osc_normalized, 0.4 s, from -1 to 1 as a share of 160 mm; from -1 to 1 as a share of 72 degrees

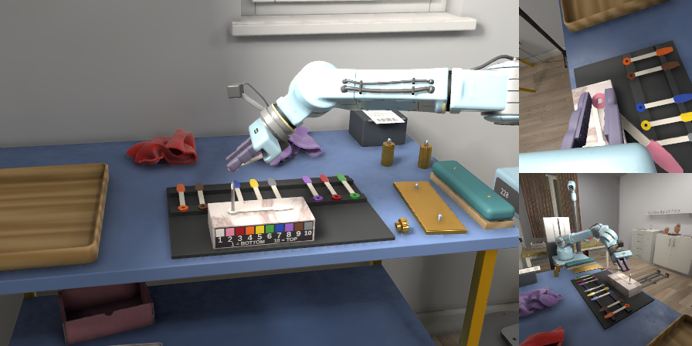R 841 98 143, 75 -5 -66, -7 -100 1, 19. Camera 960 1059 547, -16 -90 -41, -99 17 1

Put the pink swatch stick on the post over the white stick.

[-0.050, 0.119, -0.003, 0.002, 0.001, -0.220, 0.65]
